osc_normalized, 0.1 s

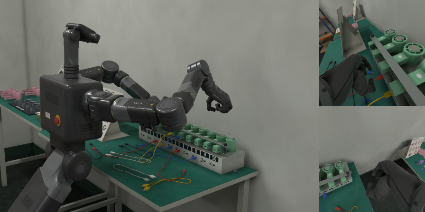R 471 -428 320, 14 26 -96, 65 -75 -11, 11, tips 17 29 106, 18 66 107, 6 43 74, -10 41 66, -22 39 60. L 522 92 98, 34 -3 -94, -2 -100 3, 11, tips 10 -27 107, 18 -62 108, 7 -44 67, -10 -42 59, -22 -40 54. Base. Camera -779 -1593 776, 60 76 -25, 78 -62 1

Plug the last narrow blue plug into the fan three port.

[0.000, 0.002, 0.001, 0.000, 0.000, 0.000, 0.77, 0.000, 0.000, 0.000, 0.000, 0.000, 0.000, 0.000, 0.000, 0.000, 0.000, 0.000, 0.000, 0.000, 0.000, 0.000, 0.000, 0.000, 0.000, 0.000, 0.000, 0.000, 0.76, 0.000, 0.000, 0.000, 0.000, 0.000, 0.000, 0.003, 0.005, 0.012, 0.000, 0.000, 0.000, 0.000, 0.000, 0.000, 0.000, 0.000, 0.000]
